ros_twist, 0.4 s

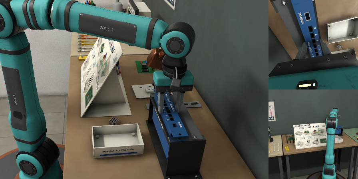R 567 125 158, 0 -1 -100, -75 -66 0, 44. Base. Camera 847 -574 660, -43 74 -51, 85 53 5

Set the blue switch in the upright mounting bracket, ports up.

twist: {linear: {x: 0.000, y: 0.000, z: -0.016}, angular: {x: 0.00, y: 0.00, z: 0.00}}
gripper: {position: 0.034}
cmd_vel: {linear: {x: 0.000, y: 0.000}, angular: {z: 0.000}}
